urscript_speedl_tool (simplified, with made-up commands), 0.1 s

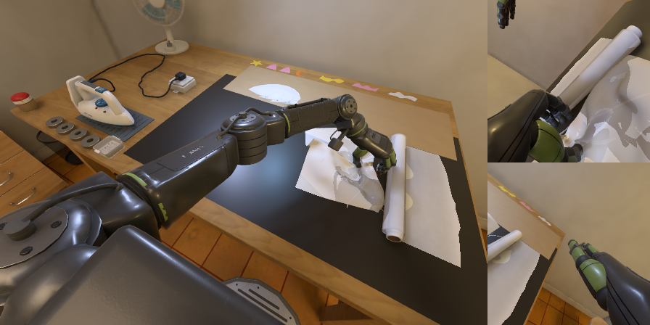R 579 296 152, 13 96 24, 46 -27 84, 30, tips 55 104 74, 27 143 97, 5 154 102, -18 145 97, -39 120 89. L 387 474 373, 28 96 1, -82 23 52, 41, tips 15 -20 124, 21 -76 126, 4 -76 125, -12 -77 121, -28 -79 110. Head 29 50. Camera 1256, 0 77 64, 100 0 0

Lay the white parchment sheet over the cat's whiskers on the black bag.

right: speedl(in_tool([0.000, 0.000, 0.000, 0.00, 0.00, 0.00]), a=5)
right: rq_move(176)
right: set_thumb([0.000, 0.000, 0.000])
right: set_index([0.000, 0.000, 0.000])
right: set_middle([0.000, 0.000, 0.000])
right: set_ring([0.000, 0.000, 0.000])
right: set_little([0.000, 0.000, 0.000])
left: speedl(in_tool([0.000, 0.000, 0.000, 0.00, 0.00, 0.00]), a=5)
left: rq_move(145)
left: set_thumb([0.002, 0.010, 0.010])
left: set_index([0.000, 0.000, 0.000])
left: set_middle([0.000, 0.000, 0.000])
left: set_ring([0.000, 0.000, 0.000])
left: set_little([0.000, 0.000, 0.000])
set_head([0.00, 0.00])
